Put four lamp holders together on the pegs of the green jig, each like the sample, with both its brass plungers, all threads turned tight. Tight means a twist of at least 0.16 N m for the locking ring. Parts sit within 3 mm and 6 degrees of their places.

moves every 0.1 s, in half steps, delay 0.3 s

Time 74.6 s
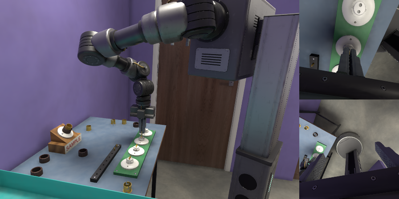C515 R549494557500600500584500554110e611402554 L497598460500600500598500480003e450502432

hold
L499502498
L500506500
L500510500
L500512500
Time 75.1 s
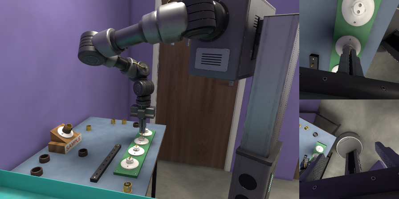C515 R549494557499600500584500554110e611402554 L498598460500600500598500480003e450502432

L499512498
L500514500
L502514499
L502510499
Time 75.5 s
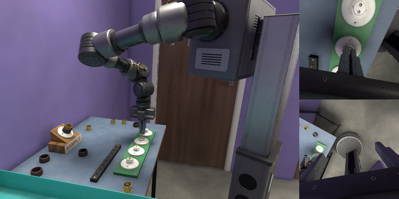C515 R549494557499600500584500554110e611402554 L498599460500600500598500480003e450503432

L500504500
hold
hold
L500500500501500502512
